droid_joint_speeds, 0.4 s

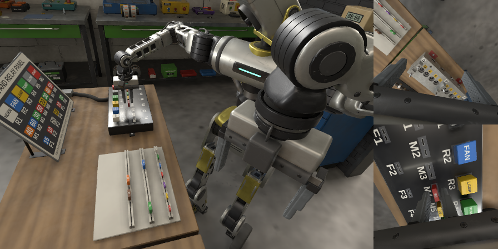R joints 99 121 -117 110 -101 74 -65, 183 -545 59, -1 0 -100, 83 -55 -1, 22. L joints 121 38 -99 85 -66 102 -132, 464 192 368, 0 0 -100, 0 100 0, 110. Torso joints 430. Base. Camera 695 229 634, -62 -48 -62, -65 75 8

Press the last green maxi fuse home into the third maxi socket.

[0.09, -0.35, -0.06, 0.52, -0.10, 0.13, 0.87, 0.80, 0.00, 0.00, 0.00, 0.00, 0.00, 0.00, 0.00, 0.00, 0.000, 0.000, 0.000, 0.000]
